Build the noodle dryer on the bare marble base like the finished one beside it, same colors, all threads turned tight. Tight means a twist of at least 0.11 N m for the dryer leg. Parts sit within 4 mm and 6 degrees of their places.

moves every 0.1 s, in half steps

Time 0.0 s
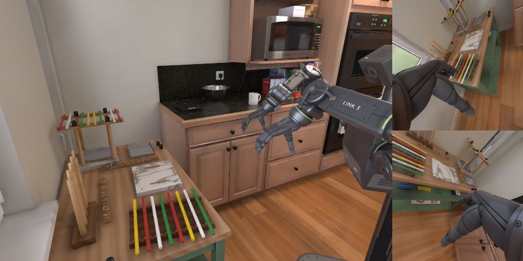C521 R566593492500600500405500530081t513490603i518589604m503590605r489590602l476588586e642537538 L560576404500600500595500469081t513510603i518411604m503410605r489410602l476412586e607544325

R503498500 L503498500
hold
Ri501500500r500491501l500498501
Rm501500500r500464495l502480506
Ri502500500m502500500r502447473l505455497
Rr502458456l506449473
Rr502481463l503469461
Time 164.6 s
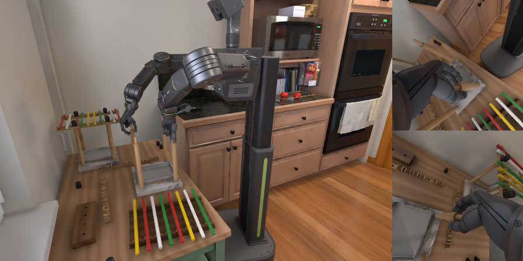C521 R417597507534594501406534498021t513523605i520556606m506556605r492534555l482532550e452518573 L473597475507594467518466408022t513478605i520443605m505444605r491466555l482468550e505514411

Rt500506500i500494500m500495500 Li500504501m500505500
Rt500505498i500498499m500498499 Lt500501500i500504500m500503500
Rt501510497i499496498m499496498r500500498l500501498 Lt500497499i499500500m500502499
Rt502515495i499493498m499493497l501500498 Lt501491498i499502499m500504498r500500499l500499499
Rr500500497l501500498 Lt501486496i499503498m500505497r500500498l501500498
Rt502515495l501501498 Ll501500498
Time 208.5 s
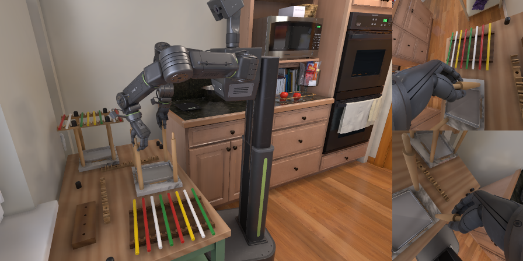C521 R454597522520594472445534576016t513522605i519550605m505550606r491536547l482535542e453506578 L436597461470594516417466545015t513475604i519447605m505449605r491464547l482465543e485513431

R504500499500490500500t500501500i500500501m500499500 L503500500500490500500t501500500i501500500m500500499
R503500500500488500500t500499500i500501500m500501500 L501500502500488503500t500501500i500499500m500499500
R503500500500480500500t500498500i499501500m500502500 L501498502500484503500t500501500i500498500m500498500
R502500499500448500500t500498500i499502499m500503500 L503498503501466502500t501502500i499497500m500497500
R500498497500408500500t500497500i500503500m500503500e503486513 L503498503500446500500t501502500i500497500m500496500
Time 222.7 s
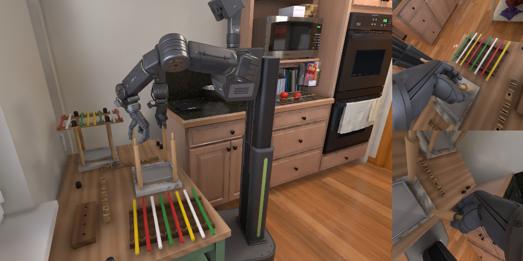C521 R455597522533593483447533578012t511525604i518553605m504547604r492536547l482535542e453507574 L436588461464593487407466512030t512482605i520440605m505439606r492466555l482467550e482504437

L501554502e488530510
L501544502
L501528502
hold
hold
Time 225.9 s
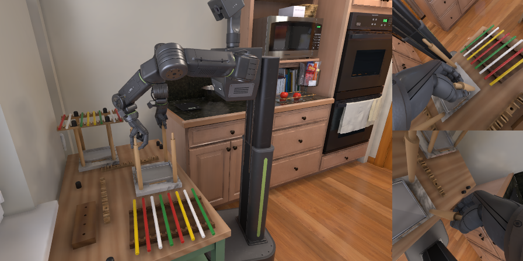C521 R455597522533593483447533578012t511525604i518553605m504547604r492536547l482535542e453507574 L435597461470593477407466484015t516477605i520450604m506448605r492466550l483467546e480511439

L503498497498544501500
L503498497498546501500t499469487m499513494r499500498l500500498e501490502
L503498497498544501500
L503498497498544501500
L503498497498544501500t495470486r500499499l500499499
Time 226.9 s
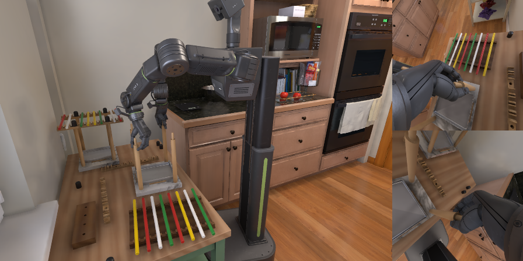C521 R455597522533593483447533578012t511525604i518553605m504547604r492536547l482535542e453507573 L436597461463593498413467537013t521475604i520449604m504450604r492465547l482466543e481508438

hold
hold
Rt507516495i500491497 Lt496484495i499507498m500505498
R496496501t499500500i500499500 L497496497t512506502i500499500m499499500
Rt500499500i500501500m500501500 Lt511516506i500497501m499497501
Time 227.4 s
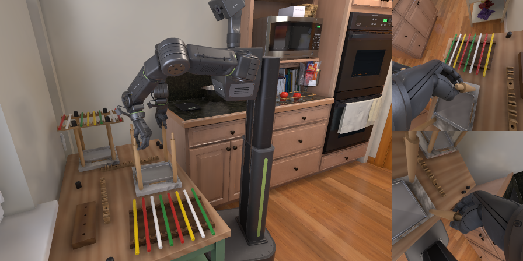C521 R455597522533593483447533578014t510524604i518554605m504547604r492536547l482535542e453507574 L436597461463593498414466539000t506462599i519450604m505451604r492464547l482465543e482507438

Rt500499500i499501500m500502500 Lt510515505i500496500m499496500
Rt501500499i499503500m500503500 Lt508514504i500496500m500496500
R500496503t501501499i500503500m500504500 L496496498t507514503i500496500m500496500
R500484503t502495499i501509500m500512501r500499503l500499503e503486503 L496480498t508522504i500491501m500491501r500501503l500500502
R498468504t502496500i502507500m500512501e507466499 L496460498t510525504m500491502l500501503
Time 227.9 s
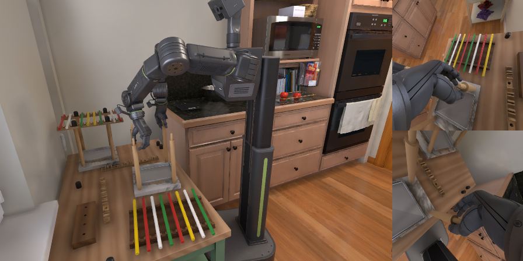C521 R455596522533593482447534578027t510516604i518558605m504553604r492535547l482535543e453507574 L436596461462593498415466539019t509475603i519443605m504445604r492464547l482465543e482507437

R498450504t503498500i502504500m501509501r500499506l501498505e513444500 L499440498t511519501m501493501r500502506l500502505
R501436502i501501500r500500504l500500503e515438503 L503430500501496502500t501504500r500501503
R506418500t501501500r500500502l500500502e523424499 L507428502501476502500t496496500l500500502
R506402500r500500502l500500501e528418505 L507434499500452500500t495493500r500500502l501500501e508470504
R503382500l500500501e541404508 L509444498500432500500l501500501e503466513
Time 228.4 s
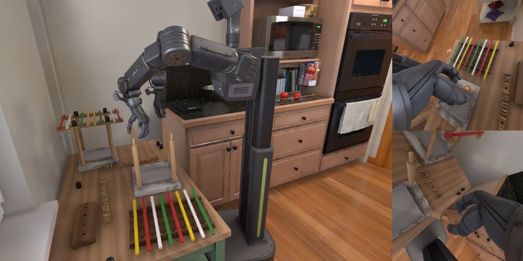C521 R455581522533593482447534578035t513515604i519562605m505562605r492535553l482534548e457492574 L436582460462592493411465528036t514487605i519438605m505438605r492466553l482467548e485499435

R501368502e552398509 L509452495500420500500t498497500i501499500e503470513
R501360502r500500501l500500501e565392508 L510456494500414500500r500500502l500500501e507476505
R504356502e570400509 L512460492500412500500l500500501e509486495
R503354500r500499501l501499501e573406506 L514462491500414500500e509490489
R503356500l501499501e579414501 L512464490500414500500e512492487
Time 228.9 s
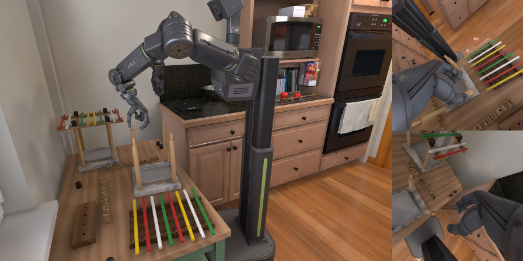C521 R454548522533593482447534578034t513515604i519562605m505562605r492534555l482533550e471469577 L438572458475592470413465464034t513484605i520437605m505438605r492466555l482467550e487493436

R503364500e592414485 L509466489502414499500e514496480
R503376500e603420470 L509468489502412499500
R503400500e597436463 L509468489500412500500
R503428500e577456464 L511470488500414500500
R501460502e545478472 L511470488500414500500e528498465
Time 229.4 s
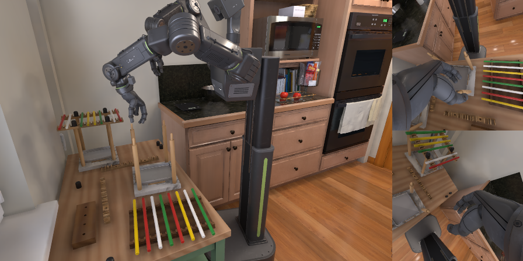C521 R455526521533592482447534578034t513515604i519562605m505562605r492534555l482533550e492453572 L441565455499592462454466418034t513484605i520437605m505438605r492466555l482467550e492491431

R500482503 L509470489500414500500e533508456
L509472489500412500500e535516452
L508472488500412500500e541510455
L510472487500412500500e543510455
L512470487500414500500e546506458
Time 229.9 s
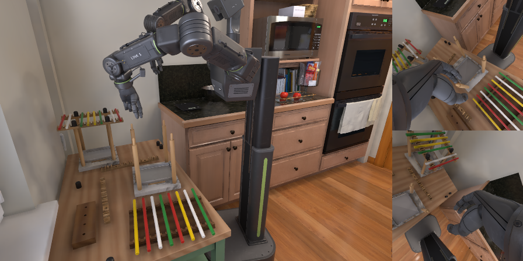C521 R454524521534592482447534578034t513515604i519562605m505562605r492534555l482533550e495451570 L443559452523592469514466407034t513484605i520437605m505438605r492466555l482467550e501492421

L512470487500414500500e548512457
L512470487500414500500
L511470485500412500500e553506463
L512472487500412500500e550510466
L514472486500412500500e551510467
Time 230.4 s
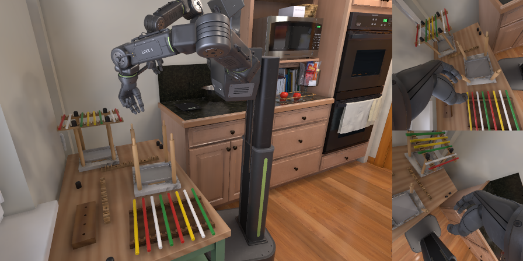C521 R454524521534592482447534578034t513515604i519562605m505562605r492534555l482533550e495451570 L446554449536592487564466431034t513484605i520437605m505438605r492466555l482467550e512494412

L514470486500412500500e549510471
L514468486500412500500e547506476
L515468484500412500500e545498482
L515468484500412500500e542490488
L517468486500412500500e540486492
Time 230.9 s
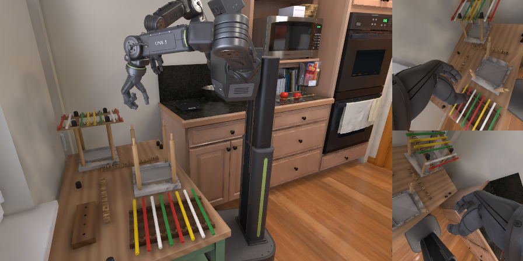C521 R455525521534593482447534578034t513515604i519562605m505562605r492534555l482533550e495451570 L448547446536593512593466486034t513484605i520437605m505438605r492466555l482467550e523494407

L518468484500414500500e537484495
L520466483500414500500e534482497
L521464482500412500500e530482498
L523464483500412500500e527480501
L524464482500416500500e523482502
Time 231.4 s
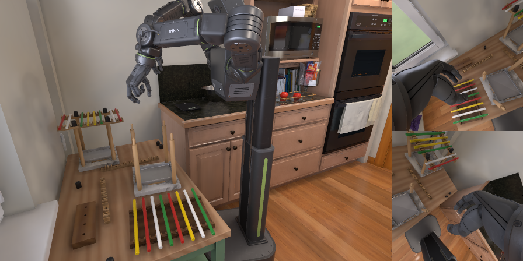C521 R455524521534593482447534578034t513515604i519562605m505562605r492534555l482533550e495451570 L452539442518593533579466551034t513484605i520437605m505438605r492466555l482467550e531491406

L526468481500424500500e521484503
L523480481500440500500
L520494486502460499500
L514502491502478499500
hold
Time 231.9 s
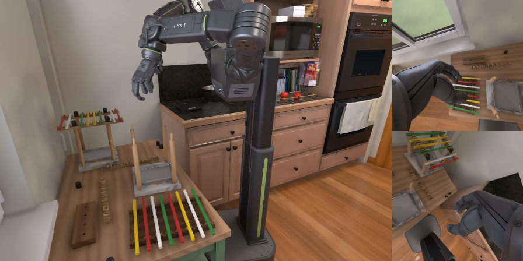C521 R455524521533593482447534578034t513515604i519562605m505562605r492534555l482533550e495452570 L456537438506592538556465575034t513484605i520437605m505438605r492466555l482467550e535490405

hold
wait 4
R504500505 L503498503
hold
hold
hold
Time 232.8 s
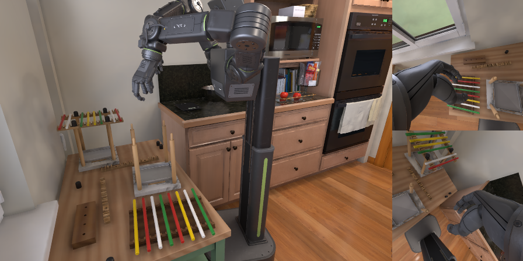C521 R455525522533593482447534578034t513515604i519562605m505562605r492534555l482533550e495451570 L456537438505592538555465576034t513484605i520437605m505438605r492466555l482467550e536490405

hold
R503506503 L501504504
R503518503e497520497 L503516503e497516503
R503534503e497538497 L503534503e497532503
R501550504e497552497 L503550503e498550501
R501560502e495556497 L503560503e497556500
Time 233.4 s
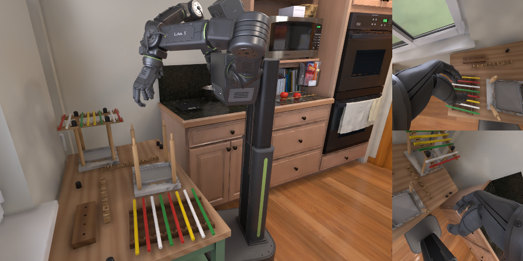C521 R455531522533593482447534578034t513515604i519562605m505562605r492534555l482533550e495456570 L456544438505592538555465576034t513484605i520437605m505438605r492466555l482467550e536494405

R503562503e495556497 L503562503e496556498
R503558503e495554497 L501556502e497554500
R503552503e496552498 L501550502e497552500
R503546503e499552498 L503544503e496548501
R503548503e499552498 L503548503e497550500
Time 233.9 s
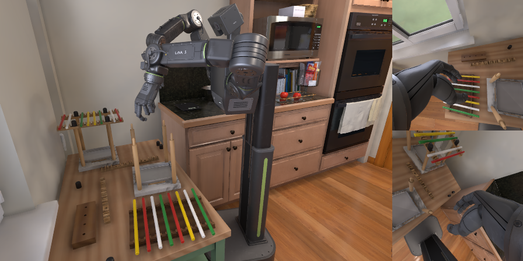C521 R455544522534593482447534578034t513515604i519562605m505562605r492534555l482533550e494468570 L456556438505592538555465576034t513484605i520437605m505438605r492466555l482467550e535506405

R503548503e499552498 L503548503e498550501
R500552503e496554498 L503552503e497552500
R501550502e496554498 L503550503e497550500
R501548502e499552498 L501548502e496550501
R503548503e499552498 L501546502e497548503
